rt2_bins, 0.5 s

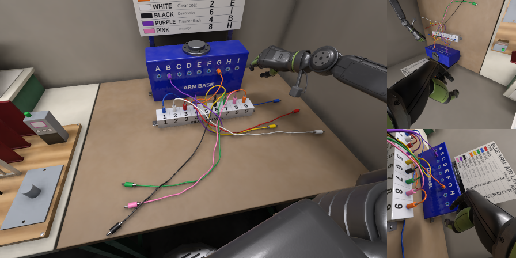R 520 -512 152, 60 -21 -77, 69 62 37, 15, tips 15 26 124, 15 69 126, 6 43 74, -10 41 65, -21 39 59. L 634 165 483, 81 2 -59, 38 75 54, 14, tips 15 -26 124, 15 -68 126, 6 -43 74, -10 -40 66, -21 -39 60. Base. Head -26 49. Camera 92 -37 505, 59 -29 -75, -44 -90 0

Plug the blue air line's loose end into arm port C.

0 115 99 107 140 162 69 215 128 129 128 128 128 128 128 128 128 128 127 128 128 128 128 128 128 128 128 128 128 218 128 128 128 128 128 128 128 128 128 128 128 128 128 128 128 128 128 128 128 128
